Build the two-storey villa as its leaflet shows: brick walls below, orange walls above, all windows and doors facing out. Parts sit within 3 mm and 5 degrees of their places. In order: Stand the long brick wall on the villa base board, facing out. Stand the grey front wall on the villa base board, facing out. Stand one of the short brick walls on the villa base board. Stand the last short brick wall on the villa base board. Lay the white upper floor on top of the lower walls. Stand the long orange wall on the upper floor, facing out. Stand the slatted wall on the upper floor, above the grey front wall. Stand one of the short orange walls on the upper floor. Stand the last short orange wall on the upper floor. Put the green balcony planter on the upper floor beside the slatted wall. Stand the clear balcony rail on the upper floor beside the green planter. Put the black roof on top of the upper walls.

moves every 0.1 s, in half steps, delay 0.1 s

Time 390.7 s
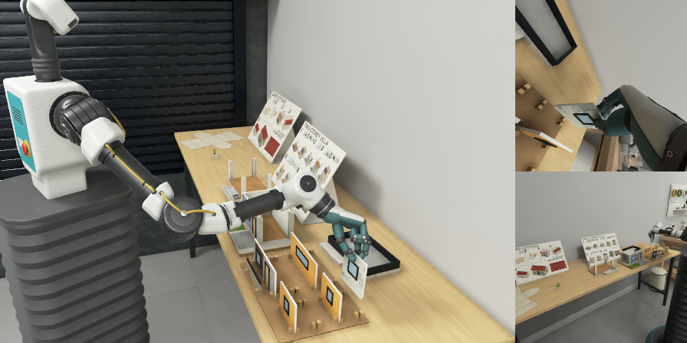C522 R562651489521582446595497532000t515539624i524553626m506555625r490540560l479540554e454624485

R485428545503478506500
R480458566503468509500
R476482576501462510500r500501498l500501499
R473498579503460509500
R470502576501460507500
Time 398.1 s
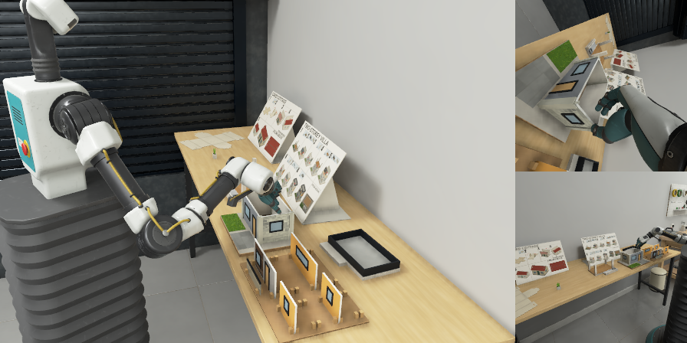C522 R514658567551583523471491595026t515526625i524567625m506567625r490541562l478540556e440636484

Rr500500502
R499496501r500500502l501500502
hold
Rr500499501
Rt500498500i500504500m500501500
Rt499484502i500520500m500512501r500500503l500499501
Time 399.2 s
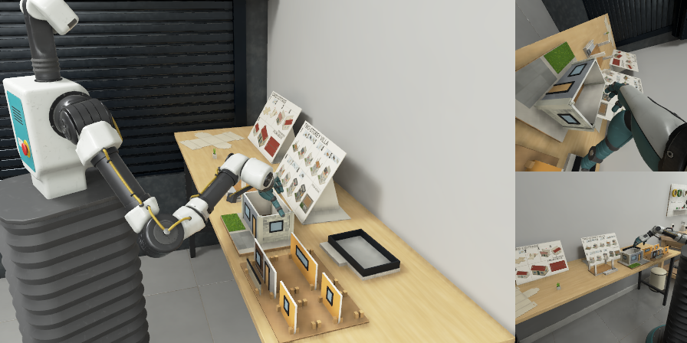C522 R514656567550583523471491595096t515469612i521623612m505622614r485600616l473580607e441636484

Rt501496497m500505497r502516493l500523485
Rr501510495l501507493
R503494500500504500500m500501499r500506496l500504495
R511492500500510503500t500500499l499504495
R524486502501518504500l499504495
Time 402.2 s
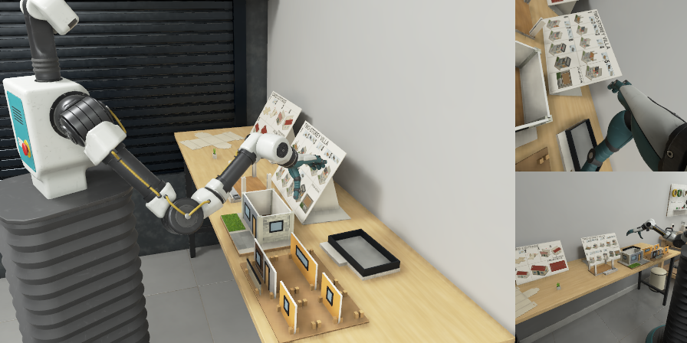C522 R539640569540592503544478587096t515464606i521630607m504630608r488631604l470623586e450635509

R498500510 B517525560
B519529570
B520530573
B520530573
B518528569
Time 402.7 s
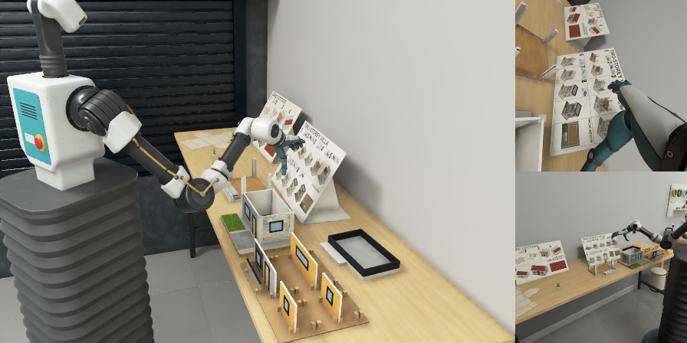C522 R527640621539592511525478594096t515464606i521630607m504630608r488631604l470623586e453635543

B515524559
B513519548
B509513532
B504506515
hold
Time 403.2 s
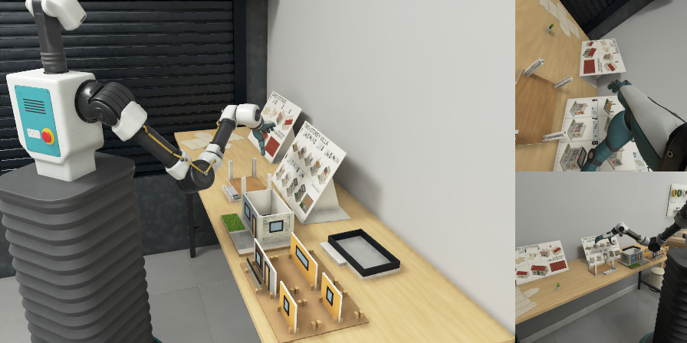C522 R506640665536592518506478597096t515464606i521630607m504630608r488631604l470623586e449634573

hold
hold
hold
hold
hold
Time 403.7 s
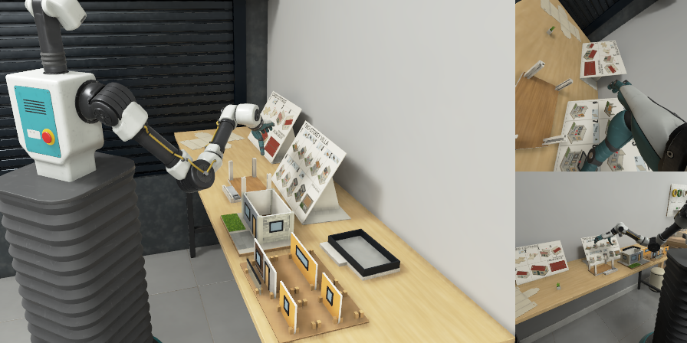C522 R506640665535592519505478597096t515464606i521630607m504630608r488631604l470623586e449635574

hold
hold
hold
R500502500500506503500
R501508504500512506500
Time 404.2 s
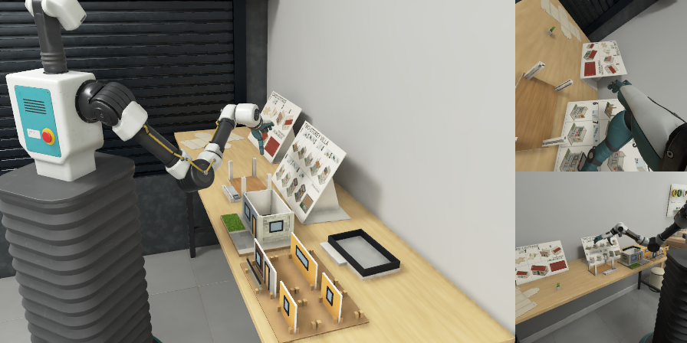C522 R506640666535592519505478597096t515464606i521630607m504630608r488631604l470623586e449635574

R503518509501520513500
R504526510500528517500
R504532510500532520500
R501534513500534520500
R498534513500536517500
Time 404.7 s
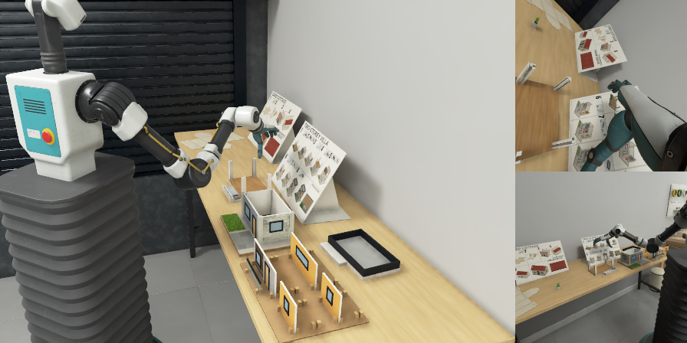C522 R507646667527595513526480594096t515464606i521630607m504630608r488631604l470623586e445636580

R494532514500536517500
R490534515500534517500
R487534518498534516500
R483534519498536516500
R478534521498536516500
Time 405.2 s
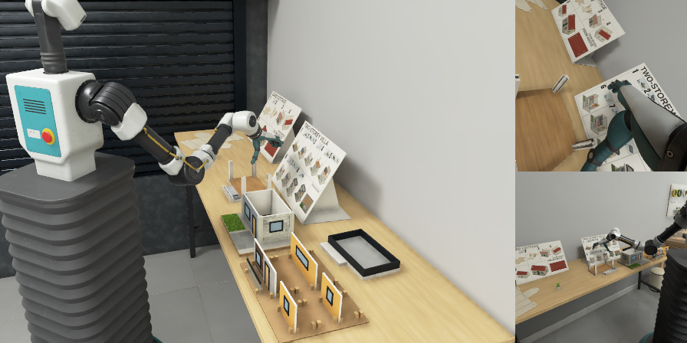C522 R506655671515599506556487582096t515464606i521630607m504630608r488631604l470623586e439636589

R474532525498536513500
R470530526498538510500
R463528530500538508500
R457526533500538508500
R448522538500538506500
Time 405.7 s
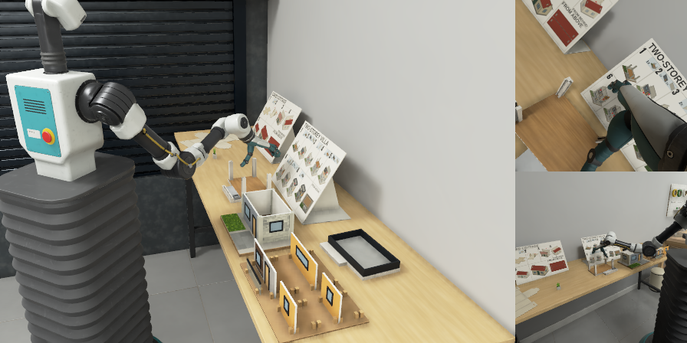C522 R499665677504600501580496559096t515464606i521630607m504630608r488631604l470623586e430635600

R444518540500536503500
R450512534500528500500
R464506523500520500500
R481500512
R491498503500504500500
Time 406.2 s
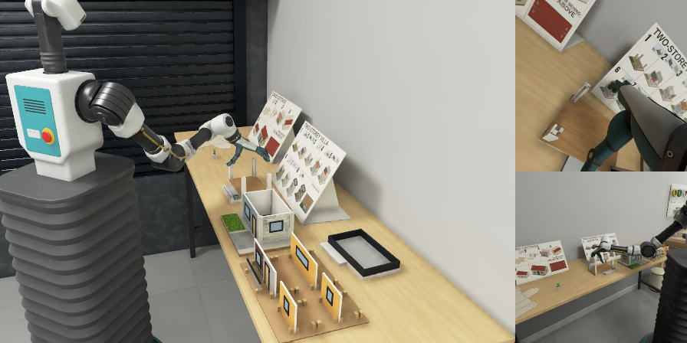C522 R488669686502600501594498535096t515464606i521630607m504630608r488631604l470623586e420631610

hold
hold
hold
R497528500
R497560500
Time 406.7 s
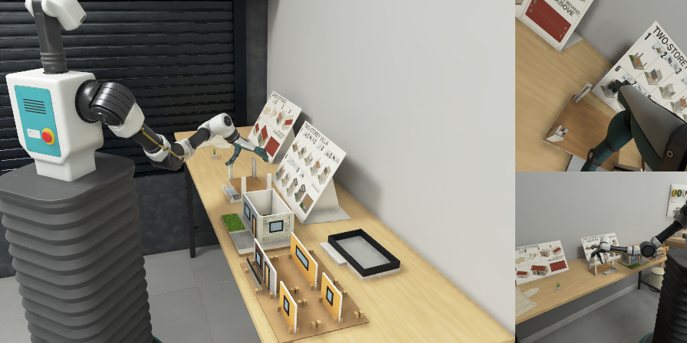C522 R487670687501600501594498533096t515464606i521630607m504630608r488631604l470623586e419631611

R497580497
R499574499
R497560500
R497544500
R497530500
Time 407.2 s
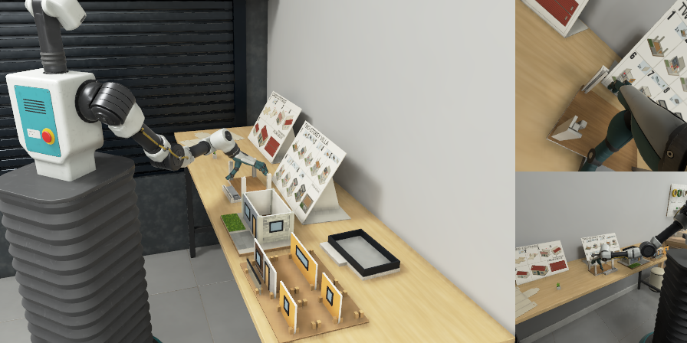C522 R487687687501600500594499533096t515464606i521630607m504630608r488631604l470623586e420631610

R496520498t500504505i500494505m500495505r500495505l502495506
R497508500
R497502500t500504504i500494505m500495505r500496504l501495505
Rt500503502i500495504m500494504r500495504l500495505
R499498499t500503502i500495504m500494504r500495504l500495504
